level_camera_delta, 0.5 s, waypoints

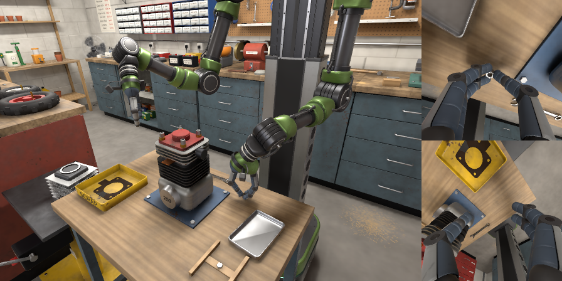R -281 304 833, 0 100 0, -28 0 96, 70, tips 0 -45 145, 12 43 147, -12 43 146. L 91 519 655, 0 100 0, -96 0 28, 1, tips 0 10 145, 12 -8 147, -12 -8 147. Base. Camera 549, -2 44 90, 100 4 0

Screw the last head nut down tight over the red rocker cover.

R500413500500500500501t500500500i500500500m500500500 L500406500500500500499t500493497i500507497m500507497 B500500500
